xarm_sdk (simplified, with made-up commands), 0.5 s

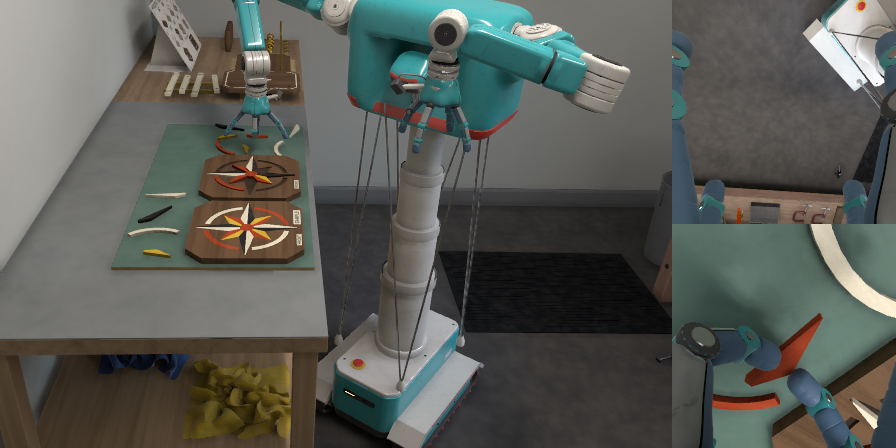R 204 -443 51, 0 -1 -100, 80 60 0, 11, tips 0 -12 112, 85 0 116, 0 13 111, -86 0 117. L 404 207 293, 0 0 -100, 0 -100 0, 126, tips 0 73 123, 73 0 123, 0 -73 123, -73 0 123. Base. Camera 1548 732 793, -73 -47 -50, -57 82 5
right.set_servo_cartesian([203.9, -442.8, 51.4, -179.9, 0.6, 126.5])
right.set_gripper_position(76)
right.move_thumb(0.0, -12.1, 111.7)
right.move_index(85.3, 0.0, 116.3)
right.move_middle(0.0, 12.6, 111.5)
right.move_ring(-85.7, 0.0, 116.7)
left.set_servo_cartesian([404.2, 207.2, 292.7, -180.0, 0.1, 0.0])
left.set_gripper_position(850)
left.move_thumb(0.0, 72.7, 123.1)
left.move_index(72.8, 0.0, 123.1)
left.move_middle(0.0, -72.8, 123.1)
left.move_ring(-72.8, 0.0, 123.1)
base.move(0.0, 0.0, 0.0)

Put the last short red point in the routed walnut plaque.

right.set_servo_cartesian([254.6, -385.5, 51.4, -180.0, 0.3, 147.0])
right.set_gripper_position(0)
right.move_thumb(0.0, -9.1, 109.9)
right.move_index(84.6, 0.0, 116.8)
right.move_middle(0.0, 8.4, 108.8)
right.move_ring(-85.6, 0.0, 116.8)
left.set_servo_cartesian([404.5, 207.1, 292.5, -180.0, 0.1, 0.0])
